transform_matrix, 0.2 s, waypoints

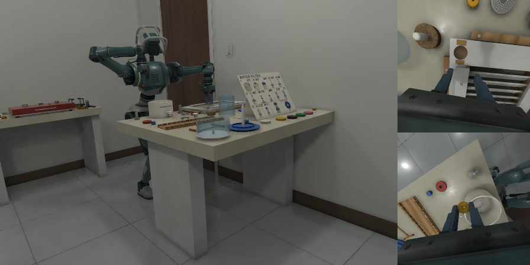R 329 -330 983, 0 0 -100, -91 42 0, 24. L 531 84 818, 0 0 -100, -96 28 0, 49. Base. Camera 1826 -1471 1055, -66 72 -22, 75 66 -6
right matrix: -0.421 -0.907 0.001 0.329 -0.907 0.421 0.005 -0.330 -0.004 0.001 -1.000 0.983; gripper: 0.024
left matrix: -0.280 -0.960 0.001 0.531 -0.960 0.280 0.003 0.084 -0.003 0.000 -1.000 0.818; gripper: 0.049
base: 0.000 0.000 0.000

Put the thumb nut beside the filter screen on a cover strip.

right matrix: -0.421 -0.907 0.001 0.329 -0.907 0.421 0.005 -0.330 -0.005 0.001 -1.000 0.983; gripper: 0.000
left matrix: -0.355 -0.935 0.001 0.521 -0.935 0.355 0.003 0.030 -0.003 0.000 -1.000 0.819
